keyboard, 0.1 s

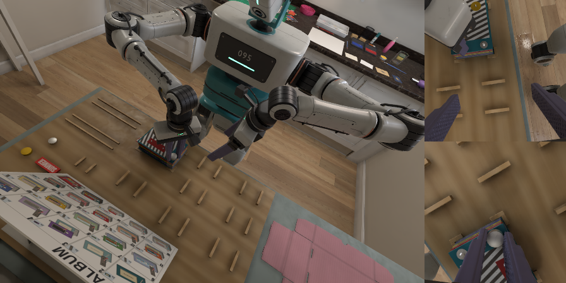R 5 611 380, 0 100 0, -92 0 -40, 24. L 150 521 387, -30 94 17, 48 -1 88, 109. Camera 684, 18 78 59, 97 -23 0

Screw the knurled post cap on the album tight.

R> e12 x24
